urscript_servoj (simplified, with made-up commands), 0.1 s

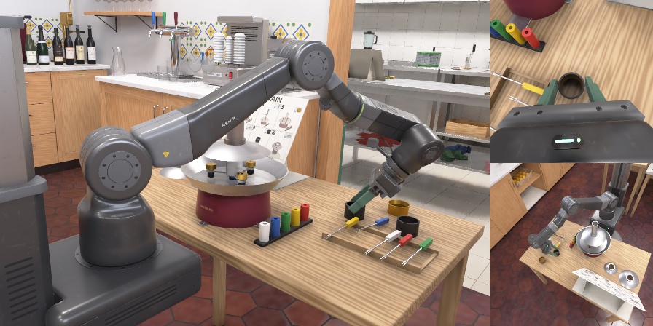R joints 24 72 36 26 102 41, 633 -212 798, -26 58 -77, 92 40 0, 54. Torso joints 399. Base. Camera -366 -697 1219, 72 63 -29, 67 -75 3
servoj([0.4135, 1.2597, 0.6253, 0.4506, 1.7774, 0.7188])
rq_move(130)
set_torso([0.399])
set_base([0.000, 0.000, 0.0000])

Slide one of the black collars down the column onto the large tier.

servoj([0.4130, 1.2606, 0.6238, 0.4516, 1.7787, 0.7201])
rq_move(207)
set_base([0.000, 0.000, -0.0002])
